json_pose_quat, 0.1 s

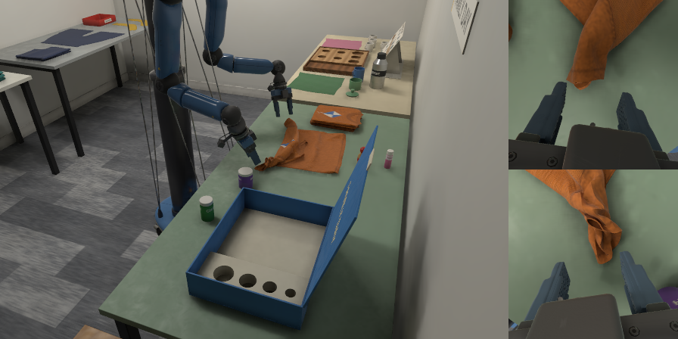R 373 -207 59, 28 28 -92, 71 -71 0, 60. L 370 238 58, 27 -28 -92, -72 -69 0, 60. Base. Camera 855 -1454 881, -30 78 -55, 94 35 -1
{"right": {"position": [0.373, -0.207, 0.059], "rotation": [0.075, -0.905, -0.376, -0.186], "gripper": 0.060}, "left": {"position": [0.370, 0.238, 0.058], "rotation": [0.077, 0.901, -0.386, 0.182], "gripper": 0.060}, "base": [0.000, 0.000, 0.000]}

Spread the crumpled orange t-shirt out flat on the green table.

{"right": {"position": [0.368, -0.212, 0.092], "rotation": [0.072, -0.905, -0.381, -0.172]}, "left": {"position": [0.357, 0.252, 0.091], "rotation": [0.071, 0.902, -0.391, 0.170]}}
